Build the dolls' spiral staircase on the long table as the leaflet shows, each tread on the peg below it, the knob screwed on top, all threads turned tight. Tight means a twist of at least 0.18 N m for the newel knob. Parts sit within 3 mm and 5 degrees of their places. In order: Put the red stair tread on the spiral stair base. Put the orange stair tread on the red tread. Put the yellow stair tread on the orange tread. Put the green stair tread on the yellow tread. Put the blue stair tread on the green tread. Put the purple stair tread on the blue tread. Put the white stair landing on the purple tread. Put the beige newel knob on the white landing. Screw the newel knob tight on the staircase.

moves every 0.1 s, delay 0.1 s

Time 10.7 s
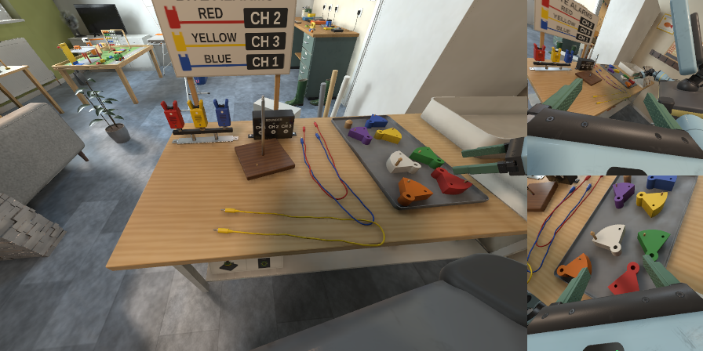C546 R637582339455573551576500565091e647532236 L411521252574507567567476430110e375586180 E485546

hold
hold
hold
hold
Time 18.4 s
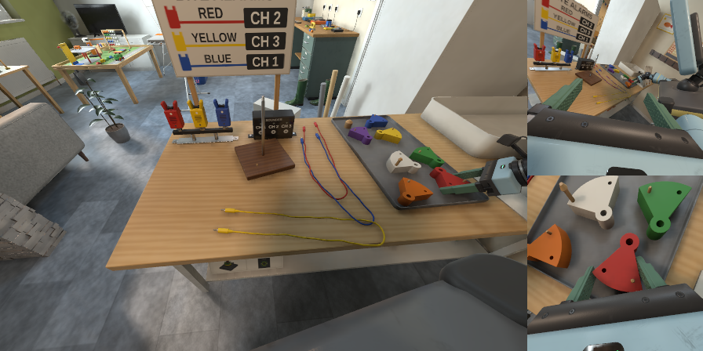C546 R638601337462581545576500566069e647533240 L411521252574507567567476430110e375586180 E485546

R500500500500500500490
R500500500500500500490
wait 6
R501500500
hold
hold
hold
R500492500e501504498
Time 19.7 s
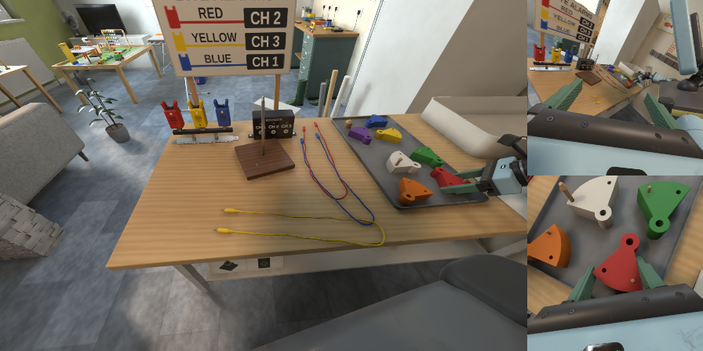C546 R639601337462581545576500565069e647533240 L411521252574507567567476430110e375586180 E485546

R500482500e501502496
R498469501500500500500
R495460500
R485455501
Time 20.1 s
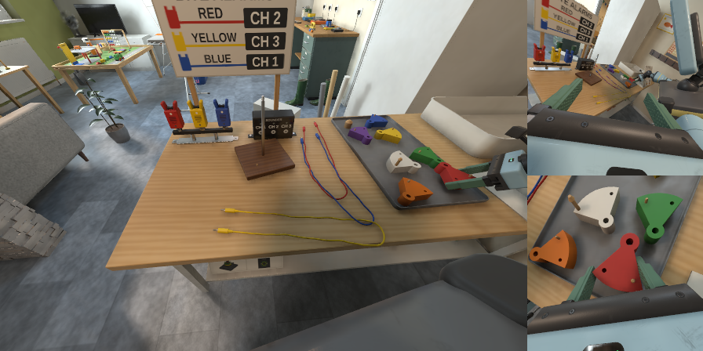C546 R638593337462581544576500566069e647533238 L411521252574507567567476430110e375586180 E485546

R473454503
R462455504500501500500
R455457505
R452458506500501500500
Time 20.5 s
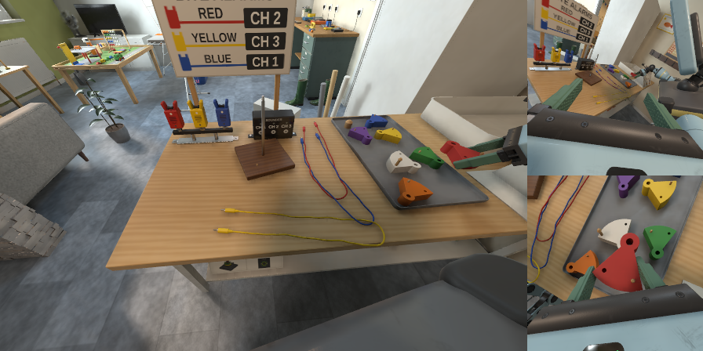C546 R628574338462581545576500565069e647530236 L411521252574507567567476430110e375586180 E485546

R451459506e499508518
R451458505500501500500
R450458506
R449462506500501501500
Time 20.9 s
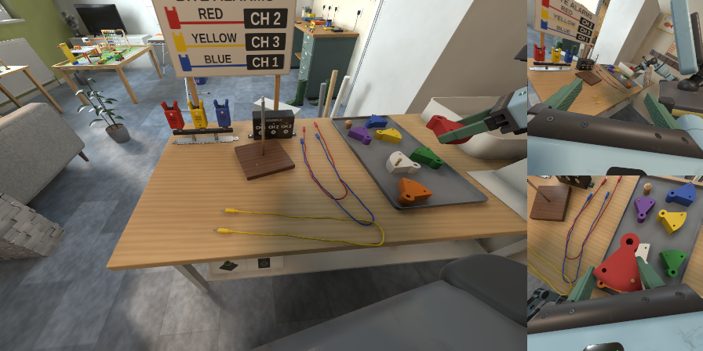C546 R606555341463581546577499564069e646532244 L411522252574507567567476430110e375587180 E485546

R448467506500501501500
R445477507500502500500
R441488507
R437495508500502500500
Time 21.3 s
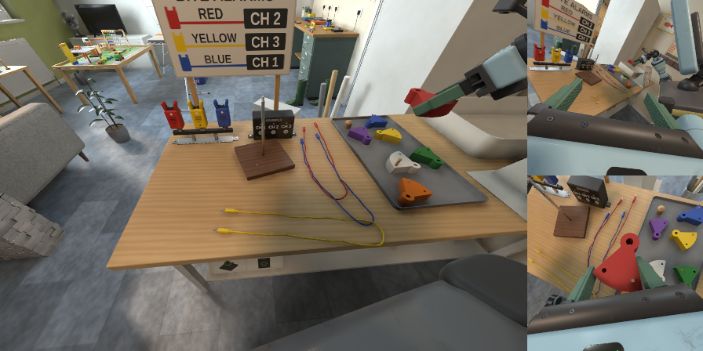C546 R583541344464581546579500562069e640539265 L411522252574507567567476430110e375587180 E485546

R436498508
R436500507500501500500e462503546
R436501507500502500500e460501542
R436500508e455498540
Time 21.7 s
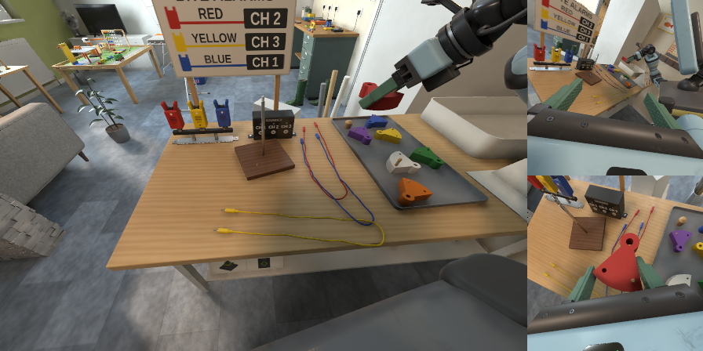C546 R555540347465581547580500560069e625543287 L411522252574507567567476430110e375587180 E485546

R436500508500501500500e453498536
R435499508500502500500e450495532
R435500507
R435500507501502501500
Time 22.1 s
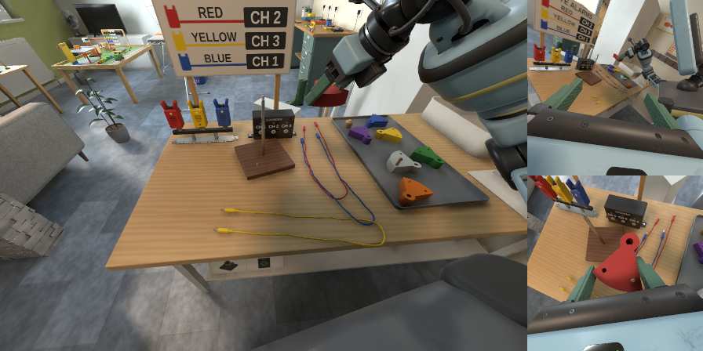C546 R527540350466581547582500558069e604541303 L411521252574507567567476430110e374586180 E485546

R436500507
R438500507500501500500
R444500507500501500500
R458500505
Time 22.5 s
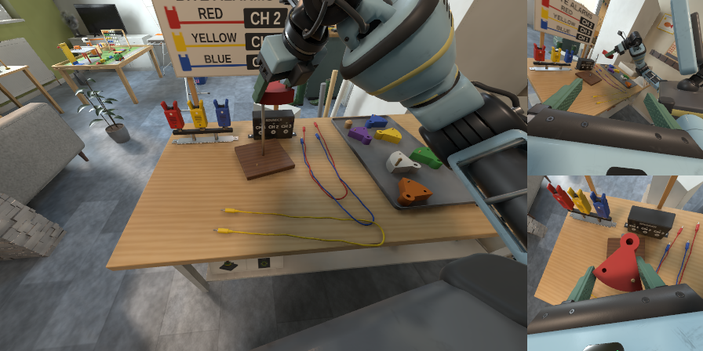C546 R499540353468581548583500556069e580538311 L411521252574507567567476430110e375587180 E485546

R473499504501501501500
R487500502
R496500501
hold
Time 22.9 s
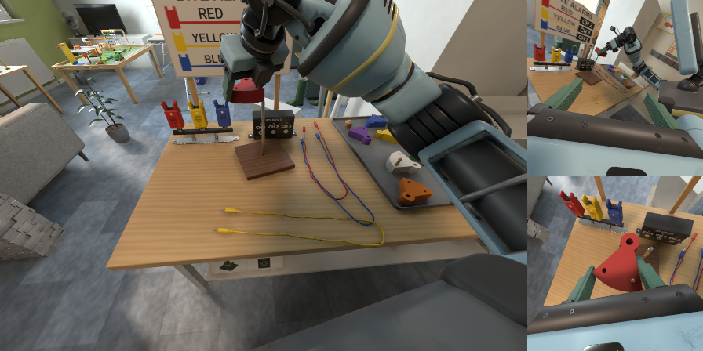C546 R486540355468581549584500555069e568536313 L411521252574507567567476430110e375587180 E485546

hold
hold
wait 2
R504501501
R508502504
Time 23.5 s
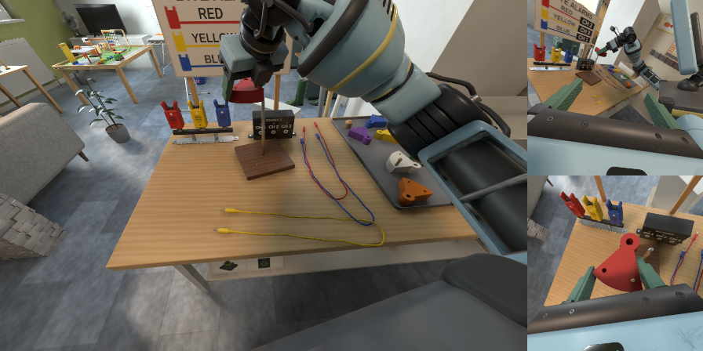C546 R486540355468581549584500555069e568536313 L411521252574507567567476430110e375587180 E485546

R514503507
R518504508
R519506508
R516507508
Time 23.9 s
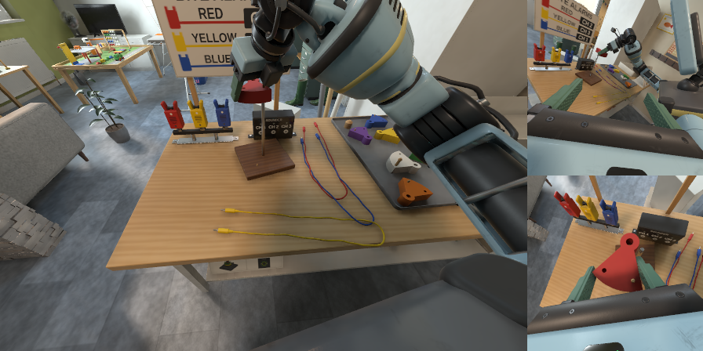C546 R491541358468581549584500555069e572537312 L411521252574507567567476430110e375587180 E485546

R511507506
R505507503
R502507501
R500507500
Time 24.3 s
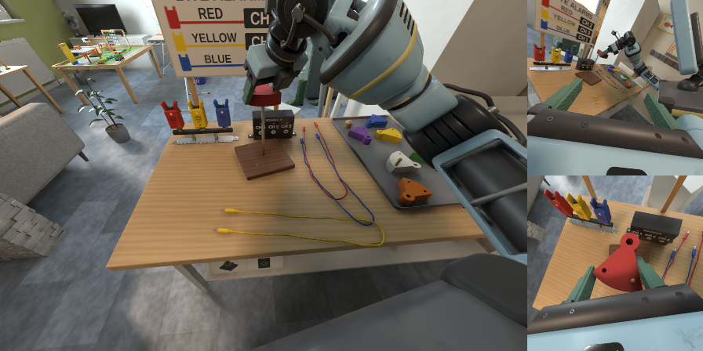C546 R496544360468581549584500555069e577540312 L411521252574507567567476430110e375587180 E485546

R500506500
R500504500
hold
hold
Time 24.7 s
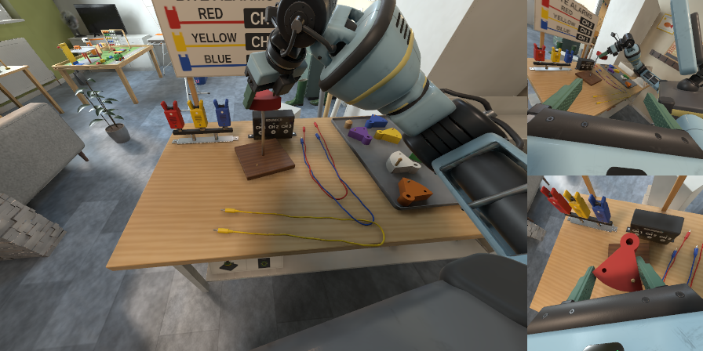C546 R496547360468581549584500555069e578541312 L411521252574507567567476430110e375587180 E485546

hold
R500503500
R500507500
R500516500
R501525501
